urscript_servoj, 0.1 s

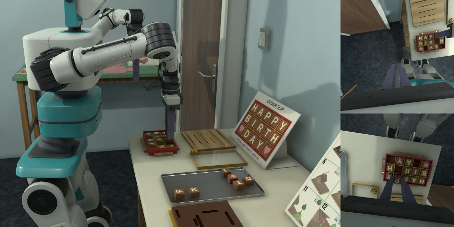R joints 109 5 -117 97 -73 64 75, 396 16 58, 0 0 -100, -15 99 0, 26. L joints 146 70 -118 141 -59 93 76, 260 260 218, 0 0 -100, 16 -99 0, 14. Torso joints 380. Base. Camera 335 -1200 562, 5 94 -33, 100 -5 2
servoj([1.8966, 0.0909, -2.0449, 1.7010, -1.2738, 1.1097, 1.3067]) # right
rq_move(203) # right
servoj([2.5490, 1.2278, -2.0549, 2.4549, -1.0364, 1.6289, 1.3240]) # left
rq_move(228) # left
set_torso([0.380])
set_base([0.000, 0.000, 0.0000])

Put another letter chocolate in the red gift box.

servoj([1.8812, 0.0850, -2.0581, 1.6966, -1.2882, 1.0948, 1.3197]) # right
rq_move(208) # right
servoj([2.5487, 1.2270, -2.0550, 2.4544, -1.0364, 1.6286, 1.3240]) # left
